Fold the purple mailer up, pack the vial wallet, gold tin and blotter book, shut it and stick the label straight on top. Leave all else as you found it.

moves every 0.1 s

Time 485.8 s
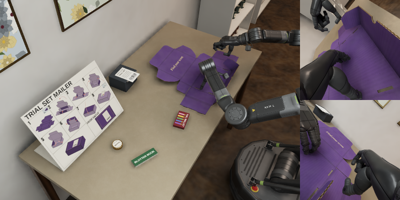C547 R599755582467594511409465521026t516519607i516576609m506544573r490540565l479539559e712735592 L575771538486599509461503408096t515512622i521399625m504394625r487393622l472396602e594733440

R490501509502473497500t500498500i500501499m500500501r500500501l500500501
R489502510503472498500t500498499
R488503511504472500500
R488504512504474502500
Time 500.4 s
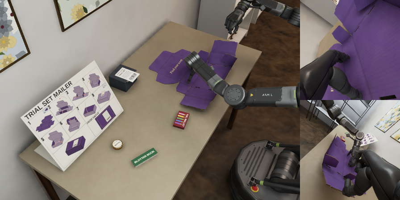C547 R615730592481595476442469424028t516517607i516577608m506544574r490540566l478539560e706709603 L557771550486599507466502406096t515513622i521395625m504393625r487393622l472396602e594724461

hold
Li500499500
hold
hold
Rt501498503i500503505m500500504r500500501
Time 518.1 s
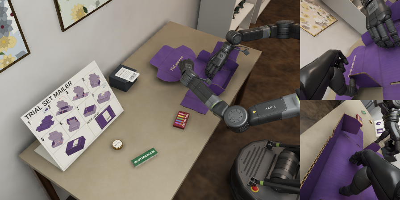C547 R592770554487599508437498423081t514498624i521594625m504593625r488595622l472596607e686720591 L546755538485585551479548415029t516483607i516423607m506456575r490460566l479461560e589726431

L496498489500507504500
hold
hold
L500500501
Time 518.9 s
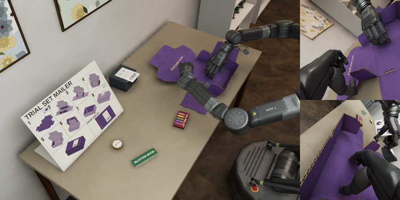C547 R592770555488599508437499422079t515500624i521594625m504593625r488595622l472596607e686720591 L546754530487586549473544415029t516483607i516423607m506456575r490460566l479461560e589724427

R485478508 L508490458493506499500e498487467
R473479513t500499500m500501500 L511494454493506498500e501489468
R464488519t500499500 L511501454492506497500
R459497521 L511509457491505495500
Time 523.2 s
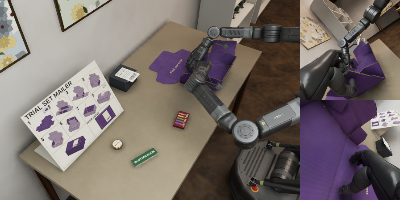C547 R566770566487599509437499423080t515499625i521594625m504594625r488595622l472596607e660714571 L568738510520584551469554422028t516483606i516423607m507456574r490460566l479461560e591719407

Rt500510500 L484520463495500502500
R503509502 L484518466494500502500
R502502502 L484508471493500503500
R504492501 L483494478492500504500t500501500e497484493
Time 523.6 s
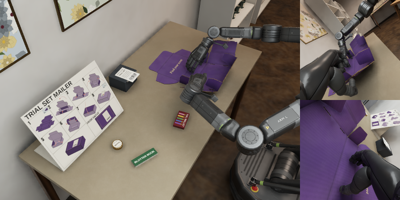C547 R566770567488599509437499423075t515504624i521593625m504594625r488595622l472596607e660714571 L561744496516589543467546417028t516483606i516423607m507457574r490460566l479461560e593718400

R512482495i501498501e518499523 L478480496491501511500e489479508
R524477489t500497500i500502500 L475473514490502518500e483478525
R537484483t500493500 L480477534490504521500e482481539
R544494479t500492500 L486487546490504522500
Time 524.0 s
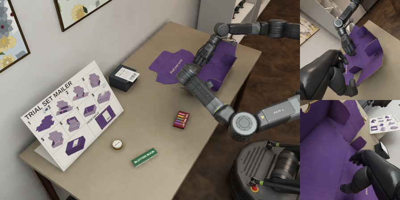C547 R578763562486599508437498422076t515503625i521594626m504594625r488595622l472596607e672714584 L550736504495595529455524414029t516483607i516423607m507457574r490460566l479461560e587709408

R544503477 L491500552491503519500
R541507478 L494509554493502516500
R527515486 L497519552495501512500
R513521493 L499525548496500509500
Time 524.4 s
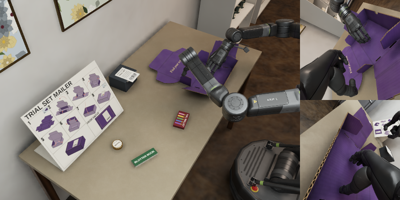C547 R592768555486599508437497423080t515499625i521594625m504594625r488595622l472596607e685719592 L546741525475595520450505414029t516483607i516423607m507457574r490460566l479461560e583706430

R504520498 L499525539497499507500
R501514499 L500520530498499505500
R502512500 L501512517
Rt501503500
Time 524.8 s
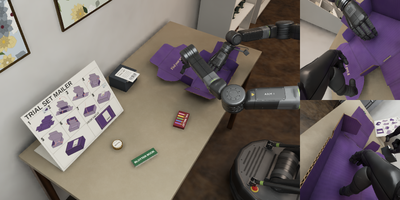C547 R592770553487599508437498423083t514496624i521594625m504594625r488595622l472596607e685721591 L545748536470594516451499413029t516483607i516423607m507457574r490460566l479461560e584708443

R502511503t502504500
Rt502505500i501500500
Rt502505501 L501501500t500498500i500503500
Rt502505501 L501510497501499500500t501495500i501505501
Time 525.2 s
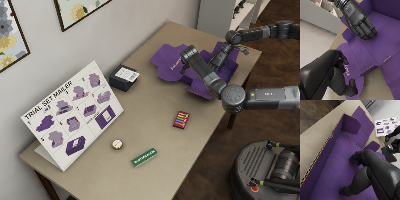C547 R592770554487599508437498423083t514497624i521595625m504594625r488595622l472596607e685721591 L545749536470594517451500413027t516482607i516425607m507457574r490460566l479461560e584708443

Rt502505501 L500519494e500508491
Rt502506501 L500523495t501496500i501505500e501508494
L500522498i500505500
Rt502507501 L500517500t500498500i500505500
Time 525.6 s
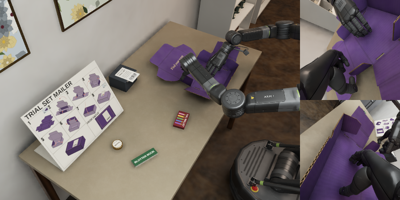C547 R592770554487599508437498423083t514497624i521595625m504594625r488595622l472596607e685721591 L545758534470594517451500413019t517477607i517431608m507457574r490460566l479461560e585712441

L500512500i500505500
Rt502508502i500498501 L500506501t501497500i501505500
Lt501496500i501505500
Rt503509502 Lt501496500i501505500
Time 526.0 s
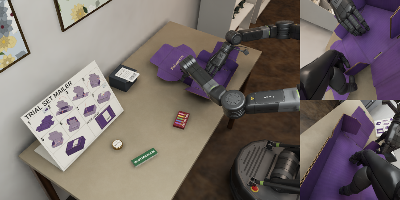C547 R592770554487599508437498423082t514497624i521595626m504594625r488595622l472596607e685721591 L545761534470594517451500413013t517475607i518437608m507457574r490460566l479461560e585714441

Lt500496500i500505500
Rt503509501 Lt500496500i500505500
Ri499498500 Lt500496500i501505500
Rt503510501 Lt500496500i501505500
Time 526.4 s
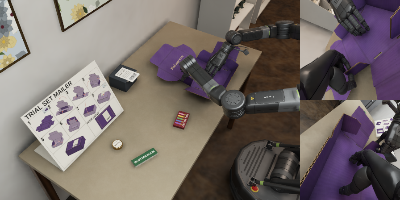C547 R592770554487599509437498422082t515498624i521595626m504594625r488595622l472596607e685721591 L545761534470594517451500413004t518469607i519443608m507457574r490460566l479461560e585714441

L501499501t500496500i501505500
L503499504t500496500i500505500
Rt503511501i500497500 L505499506t500496499
L507497504t500496499
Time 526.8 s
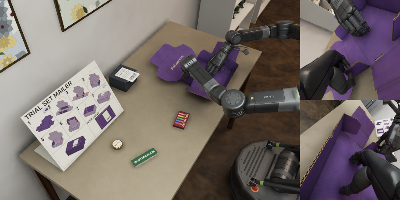C547 R592770554487599509437499422082t515498624i521595625m504594625r488595622l472596607e685721591 L547760535470594517451500413000t517465607i519449608m507457574r490460566l479461560e585714442

L509495498t500499498i500502498
Ri500496500 L513494493t501493496i502507495m500500498r500500498l500500498
Rt503512501 L517494490t502487492i503513491m500500497r500500497l501500497
L521496489t502484490i502514490m500500497
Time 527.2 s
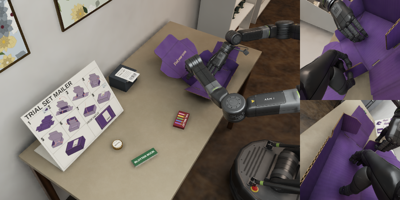C547 R592770554487599509437499422082t515498624i521595625m504594625r488595622l472596607e685721591 L552758533470594517451500413000t517464606i521450608m507456572r490460564l479461558e585714436

Ri499496501 L523499487t502486492i500512491m500500497r500500497l501499497
L524502487t503485491i503514489m500500497r500500497
Rt503512501 L524506488m500500497r500500497l500500498
L521510489t503483490i503516487m500500497r500500497l500500498e501502484
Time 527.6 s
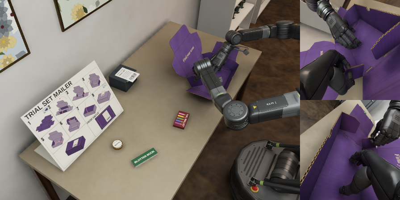C547 R592770554487599509437499422081t515498624i521594625m504594625r488595622l472596607e685721591 L561759528469593518452501412000t517464606i519450608m507456569r490460561l479460555e585715427

Rt503513501 L517513491i504516487m500500497l500500498
L513513493t503483491m500500497r500499497l500499498
L509512495
L506511497m500500497l500499498
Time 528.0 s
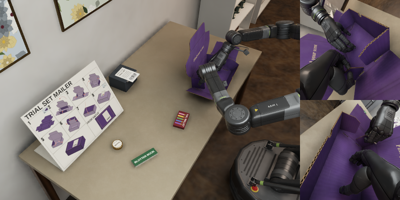C547 R592770554487599509437499422080t515499624i521594625m504594625r488595622l472596607e685721591 L567762525469593518451501413000t517464606i519450608m507456565r490459558l479459553e586716422

L504510498499500499500m500499498r499499499
L502510499
L500510499
Lr500499499l500499499
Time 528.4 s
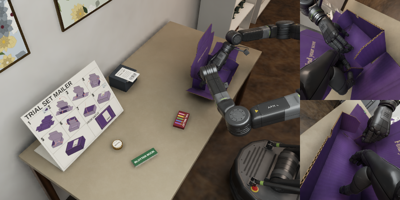C547 R592770554487599509437499422080t515499624i520594625m504594625r488595622l472596607e685721591 L568764524470594518452501412000t518464606i519450608m507455563r490459557l478459551e586717422

Ri501497501 L498507500
L498506501
hold
hold
R501492501t502510501m500497500r500498500l500491503e502494504
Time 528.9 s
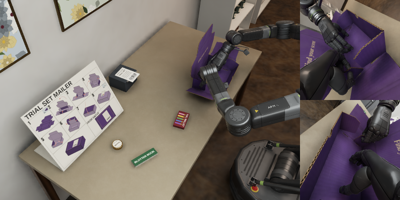C547 R592770554487599509437499423078t515501624i521594626m504594625r488595622l472595607e685721591 L568764524470594517452501412000t518464606i519450608m507455563r490458556l478458551e586717421

R501471501t501511500i500493500m500492500r500492500l500485503
R501450504501499504500t499509499i500491499m500488500r500489500l500483502
R505445508504498506500t499509499i500492499m500488500r500489500l500489500
R512457519509496512500t499509500i500490500m500488500r500488500l500497499
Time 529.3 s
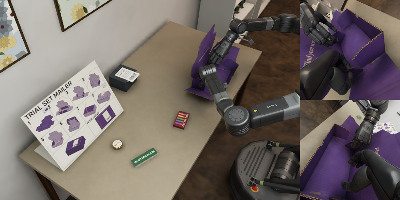C547 R593751557480597512439498421052t515515624i521583625m504581625r488583622l472577609e687713595 L568765524470594517452501413000t518464606i519450608m507455563r490458556l478458551e586717422

R518474527514494518500t499502500i500489500m500495500r500490500l500498500
R521489530517493521500t500502500i500495500m500495500r500495500
R518501527518495521500t500502500i500495500m500497500r500497500
R513521517517500520500t501510498i500496499m500497499
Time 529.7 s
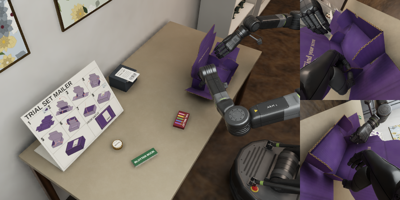C547 R599747570451581533445500416041t515519624i521575625m504574625r488575622l472576609e705712602 L568765524470594517452501413000t518464606i519450608m507455563r490458556l478458551e586717421

R509536506515503520500t500501500i500498500m500498500
R505536499511503516500t500504500i500497500m500498500
R504529497508503512500t500510498i500494499m500496499
R501515498505502507500t500498500i500501500m500501500
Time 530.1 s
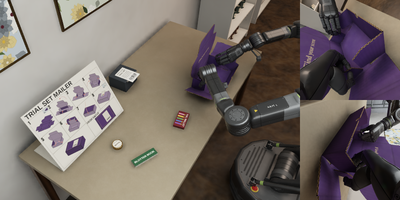C547 R601761571437563546441500419027t515528623i521569625m504571624r488574622l472576609e715724599 L568765524470594517452501413000t518464606i519450608m507455563r490458556l478458551e586717422

R501505499t500495501m500501501
Ri500504501m500502501
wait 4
R501499500
hold
R501499500
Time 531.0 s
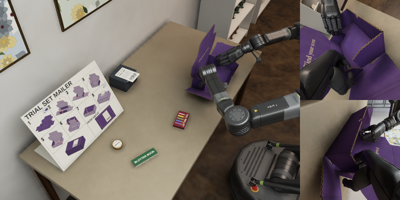C547 R601761571436562546441500419038t515520624i521573626m504573625r488574622l472575609e716726598 L568765524470594517452501413000t518464606i519450608m507455563r490458556l478458551e586717422

hold
hold
R500508499500502500500t500506500i500495500m500495500r500494500l500496500
R500516498500503500500 Lt502484492i504517486r500499500
R500518498500502500500t500506500i500494500m500495500r500494500l500496500
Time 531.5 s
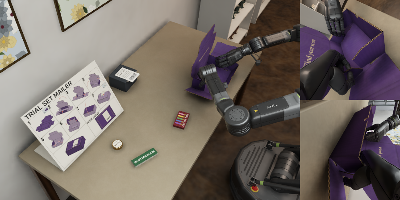C547 R601766571438562548439500421028t515525625i521569626m504569625r488569622l472572609e716729597 L568765524470594517452501413000t518464606i519450608m507455563r490457556l478458551e586717422

R499514500t500505500i500494500m500495500r500494500l500495500
R496509503t500504500i500494500m500495500r500494500l500495500
R494505504t500499500i500494500m500495500r500494500l500494500
R492505505i500494500m500495500r500494500l500494500
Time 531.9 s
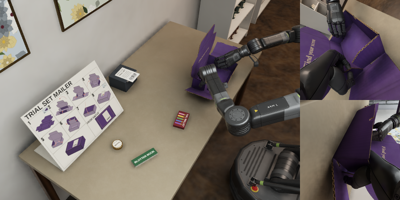C547 R599768572438563548439500421019t515528625i521562626m504563626r488562622l472566610e715730596 L568765524470594517452501413000t518464606i519450608m507455563r490457556l478458551e586717422

R491505506i500494500m500495500r500494500l501494500
R491505506i500494500m500495500r500494500l501494500
R492505506t500499500i500494500m500494500r500494500l500494500e494499499
R492505506i500494500m500494500r500494500l500494500e494499499
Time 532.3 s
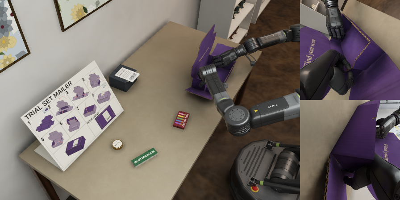C547 R595769574439563548439500421013t515527624i521554626m504556626r488554622l472558610e711729596 L568765524470594517452501413000t518464606i519450608m507455563r490457556l478458551e586717422

R492504506i500495499m500494499l500494500e495501499 L500504499
R495504505t501506499i500496498m500499499r500498499l500494500e497503499
Rt502518495i499492496m500498498r500496498l500495500e500502499
Rt503528490i499488494m500495497r501495498
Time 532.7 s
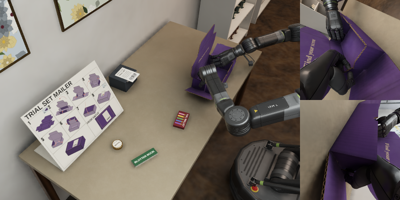C547 R593769575438563547439500421001t516535623i521549624m504552624r487552622l472552610e709728596 L568765524470594517452501413000t518464606i519450608m507455563r490457556l478458551e586717422

Rt503525490i499486494m500494497r501495498l501497499
Rt502523490i498485493m500494497r501494497l502495498
Rt502524490i499484493
Rt503524490m501494498 Lt501488495i503513490
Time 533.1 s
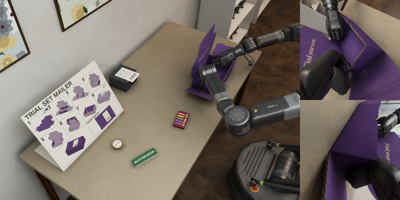C547 R593769574438563547440501420000t515535623i521547624m503550623r487551621l472551610e709728596 L568765524470594517452501413000t518464606i519450608m507455563r490457556l478458551e586717422

Ri498486493r501495498 L500503499t500496498i501505497
Rm501495498 L500502499t500501500i500499500
L500500499t500502500
L500496500t500503500i499498500
R501502503 L500484500t501503501i500498501
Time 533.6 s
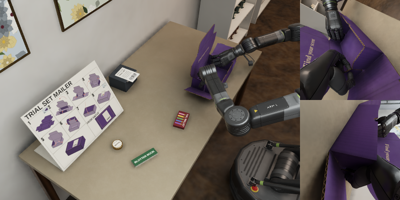C547 R593769575438562547440501420000t516535623i522547624m504550624r488550621l472550609e709728596 L568764524470594517452500413000t517466606i519449608m507455563r490457556l478458551e586717422

L499471498t500505500i499493500m500500502r500501501l500501501
L496460490501499499500t500509501i499486500m500501505r500500503
L494454481501500496500t499513500i498482499m499500506r500501504l501502505
L489458467502501494500t498514503i498482499m499500506r500503505l501501504
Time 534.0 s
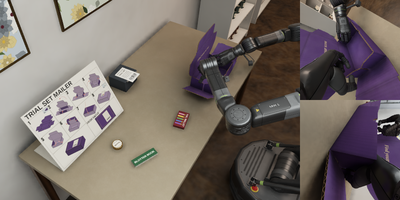C547 R593769575438562548439500421000t516535623i522547624m504549624r488550621l472549609e709728596 L566749520472594518452502412015t517476607i518435608m507456568r490458559l478459552e585711418

L485468457503502492500t498509502m500500506r500502506l501501506e504486466
L483475454504502491500t499504500i499494500r500501505
L484477458503502492500t499500498l500501504
L491487475502501495500t500499498m500500501r500500502l500500502
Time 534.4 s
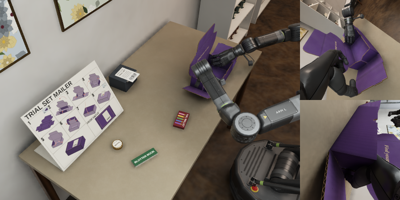C547 R593769575438562548439500421000t516535623i522547624m504549624r488550621l473549609e709728596 L560737502484596523450513414030t516484607i516423607m507456573r490460565l479461559e588706404

L497495491l500500501
hold
L501500501
Rt501524490i497485493
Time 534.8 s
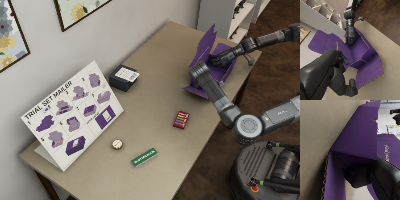C547 R593769575438562548439500421000t516535623i522547624m504549624r488550621l473549609e709728596 L559736499485596524450514414029t516483607i516423608m507456574r490460566l479461560e588706403

hold
hold
L502499499
Ri498484492m500495497r500497499
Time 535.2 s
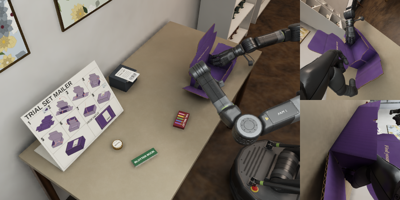C547 R593769575438563548439500421000t516536623i521548625m504549624r488550621l472549609e709728596 L560736499485596524450514414029t516483607i516423608m507456574r490460566l479461560e588706402

hold
hold
Lt501501501i500499502m500500501
Lt502505508i500493510m499500512r500501505l501501501
Lt503513515i501482516m498490532r499498526l502503513
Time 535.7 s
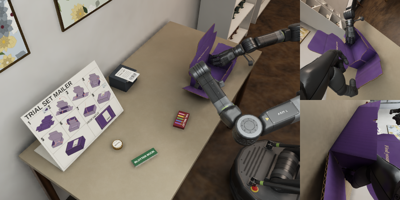C547 R593769575438563548439500421000t515536623i521547625m504549624r487549621l472549609e709728596 L560736499485596524450514414031t517485609i516421611m506457577r490460567l479461560e588706402

Lt498522515i502477513m498461546r497473550l499491538
Lt497522509i504483507m498441537r497446548l493459546
Lt498514502i504493502m499449518r498438527l491435528
Ri498484491l501499500 Li503498500m500477502l494447505
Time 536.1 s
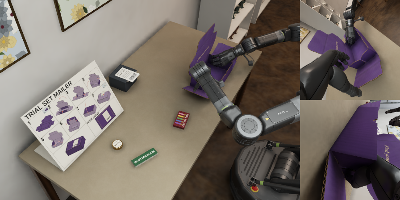C547 R593769575438563548439500421000t515536623i521547625m504549624r487549621l472549609e709728596 L560736499485596524450514414094t515509624i520397625m504403626r487413623l473424610e588706402

Lt500503499i501497499m500491499r501484499l499473494
Lr500494499l501491496
Ll500496498
Lt500501500l500498499
